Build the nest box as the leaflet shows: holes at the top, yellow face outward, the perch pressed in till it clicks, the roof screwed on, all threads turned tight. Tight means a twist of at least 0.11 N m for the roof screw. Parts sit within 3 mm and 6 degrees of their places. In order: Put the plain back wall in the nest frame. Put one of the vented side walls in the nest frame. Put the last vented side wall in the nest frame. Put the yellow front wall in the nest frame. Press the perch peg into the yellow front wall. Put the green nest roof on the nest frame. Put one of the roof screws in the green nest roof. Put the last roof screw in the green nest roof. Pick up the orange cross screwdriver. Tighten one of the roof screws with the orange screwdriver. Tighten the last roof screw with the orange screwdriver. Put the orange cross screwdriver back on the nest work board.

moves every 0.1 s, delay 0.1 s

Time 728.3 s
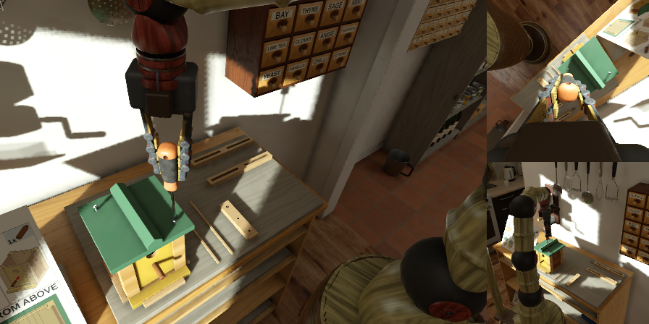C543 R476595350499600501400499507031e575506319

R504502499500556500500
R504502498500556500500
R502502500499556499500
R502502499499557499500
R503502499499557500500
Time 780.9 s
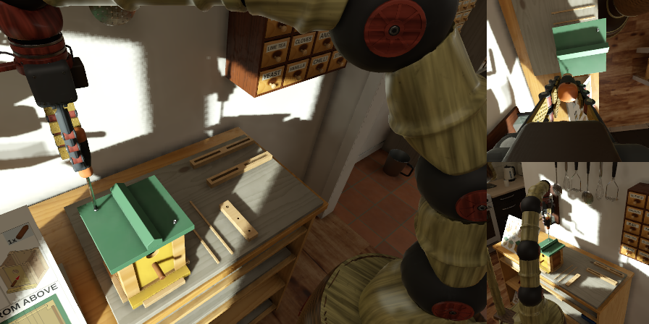C543 R434597353498600499550500413030e537521327

R501502501500522500500
R501502501500522500500
R502498500500498500500
hold
hold
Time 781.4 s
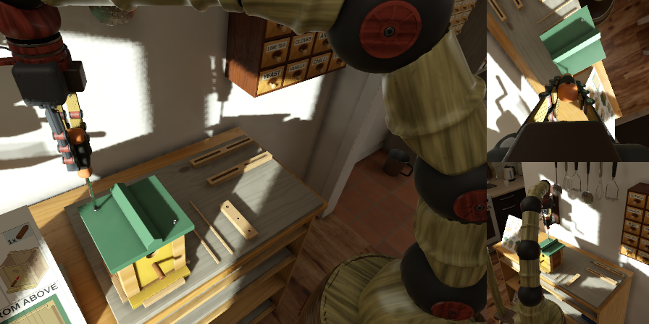C543 R434597353499600499530499405030e537521327

hold
hold
R502493500
R502488500500499500500
R502483501500498500500
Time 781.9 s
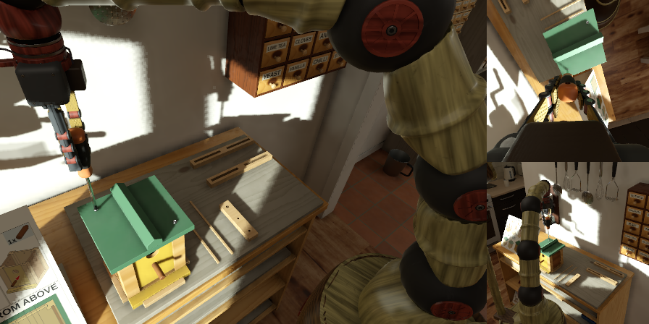C543 R434595353499600499531500405030e537520327

R505481502501495501500
R513474504504485502500
R525469506507475504500
R535472509509467504500
R540483511511463503500
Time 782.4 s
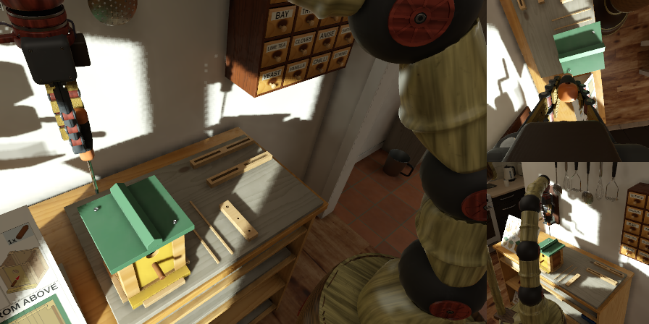C543 R440584356494600505555508417030e550513324

R538495512512461502500
R534503511513460501500
R531509508515461499500
R530511507516461498500
R526512507516462496500
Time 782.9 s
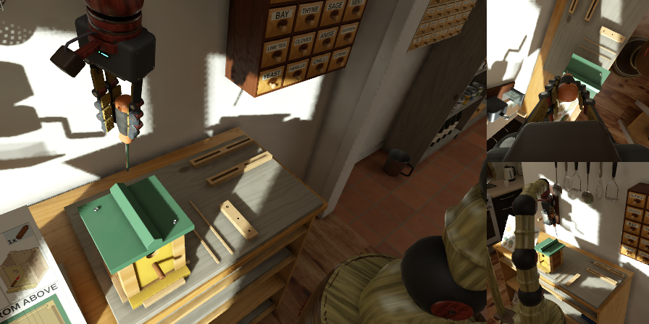C543 R457585362482596521594523475030e573507318

R525513507517462495500
R523515507518463494500
R521516505519464493500
R520516504520465492500
R519517505520465491500
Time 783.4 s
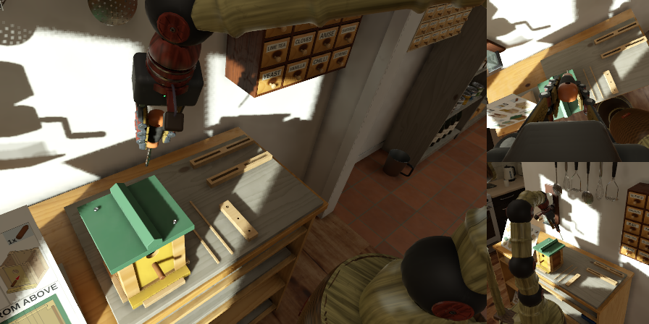C543 R469593365471589536589511545030e589506314

R518518504521466490500
R517518504522467489500
R515518503523468487500
R514518504523468486500
R513520502524470485500
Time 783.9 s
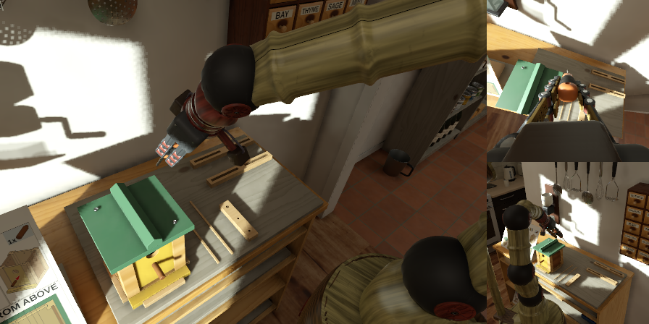C543 R476602367462579548551475582030e597507312

R513520502525471485500
R513520501526472484500
R512520501526473483500
R512521500527474482500
R511521500528475481500
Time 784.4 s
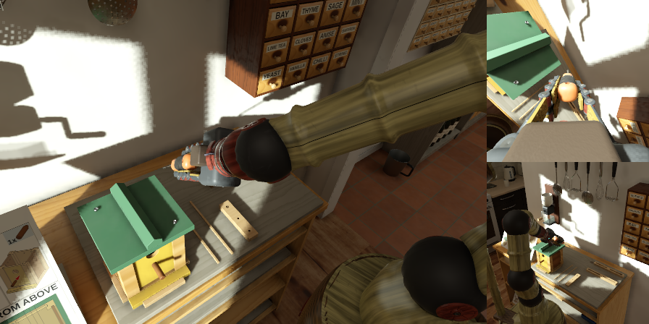C543 R482613368453565559495431572030e600511312

R510522499529477481500
R510522499529478480500
R510522499529479479500
R510521499529481478500
R510524497530483478500
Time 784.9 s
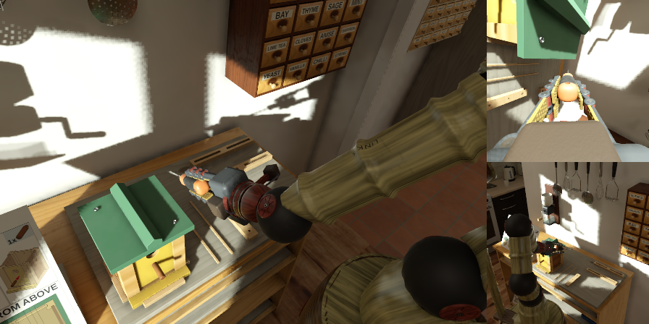C543 R487627368445547569444418511030e593518313

R510525497531484477500
R511527497531485477500
R512528498531486476500
R513530497531488476500
R512531496531490476500
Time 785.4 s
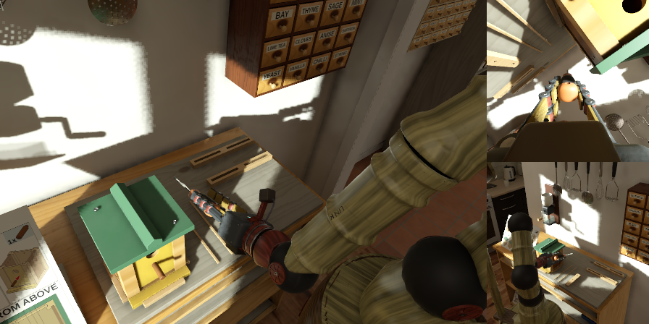C543 R491640367441530575423451459030e576525313

R511536495532492475500
R512540496531493476500
R510541497527495479500
R508537498520497484500
R505531498511499491500
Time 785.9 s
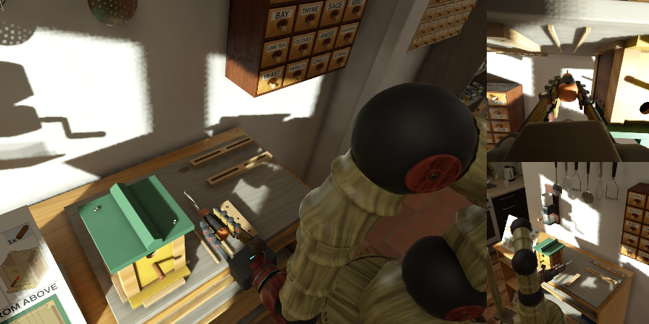C543 R496662365439510578424519438030e540553310

R504525500504499496500
R503518500
R502513501
R501506500
R501501500
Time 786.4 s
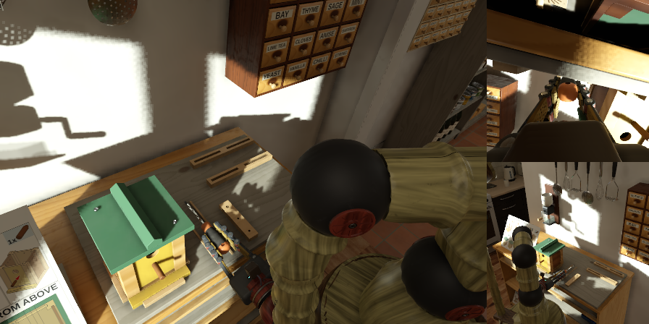C543 R497673365438508578426527439030e533564310

hold
hold
hold
R500500500
R500501500
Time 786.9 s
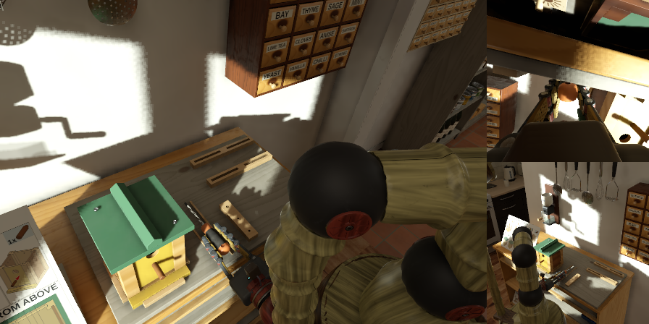C543 R497673365438508578426527439030e533564310

R501502500
R501502500500500501500
R501503500
R501503499
R501502499
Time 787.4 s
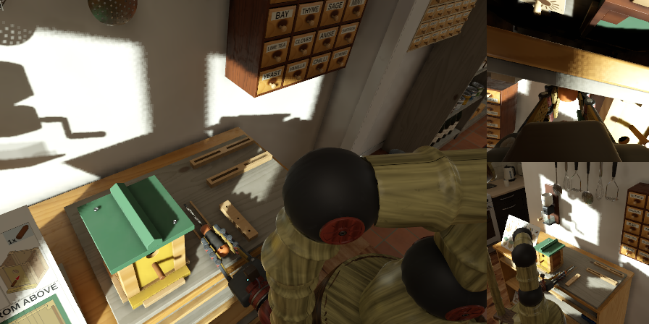C543 R497675365438507578425527439030e532566310

R501498500
hold
hold
hold
R502498500
hold
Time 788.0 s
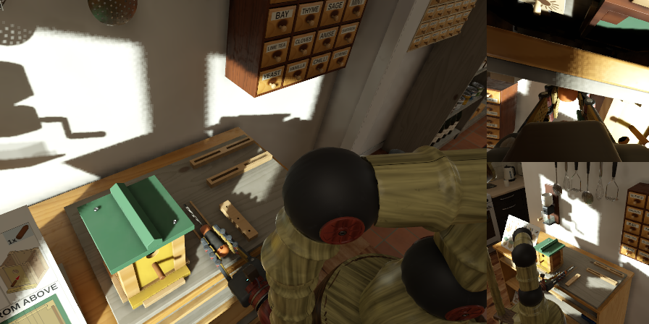C543 R497675365438508578426527439030e532566310

R502499500500500500516
hold
hold
R502498499
hold
hold
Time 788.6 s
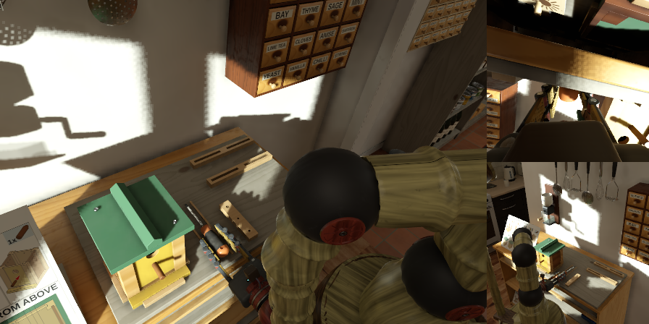C543 R497675364438508578426527439047e532566309

hold
hold
R502489499
R504479497
R506470495498500500500
R508467493494499500500
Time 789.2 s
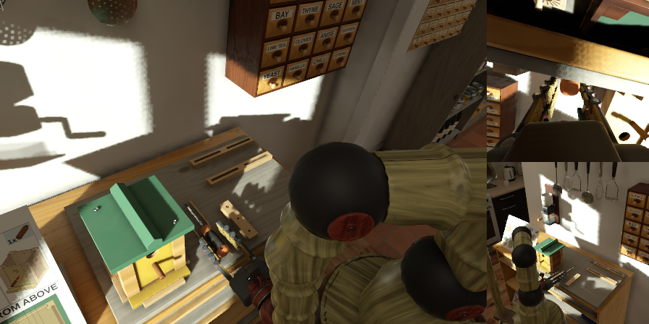C543 R498670364438508578426527438047e537558308

R513466490488498499500
R518467487483496498500
R521470486480496497500
R523473486479497497500
R522476486481497497500
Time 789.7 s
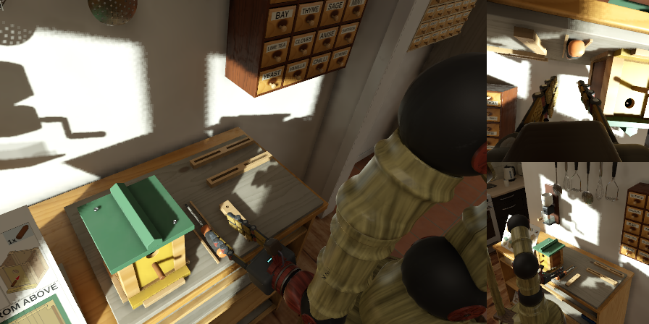C543 R506654358435531570430513429047e567526311

R520478486485497498500e589466503
R515482490490499499500e578483501
R510486493494499499500e556494500
R505492496
R501497499
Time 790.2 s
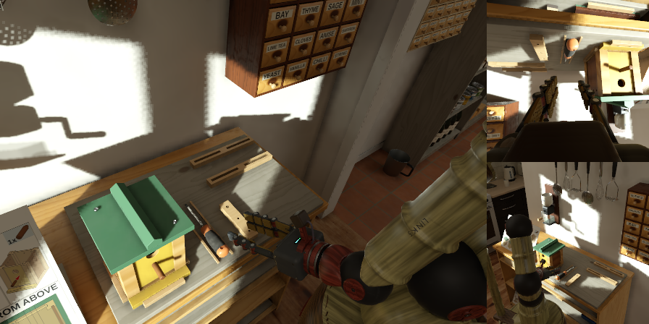C543 R514645352434546559433500425047e600517313

hold
hold
hold
R502498500
hold
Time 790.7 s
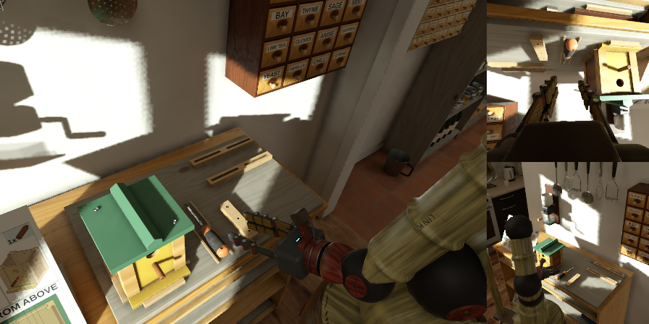C543 R514645352434547559433501425047e599517313

hold
hold
hold
hold
hold
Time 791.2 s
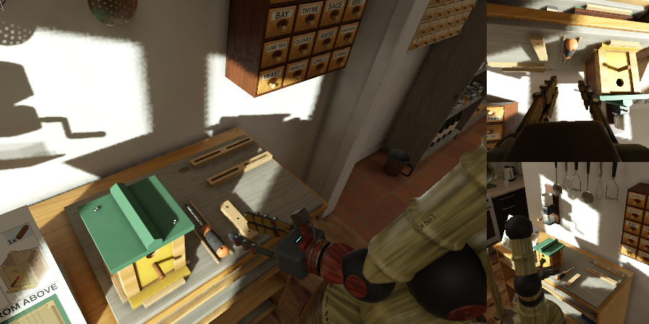C543 R514645352434547559433501425047e599517313

done
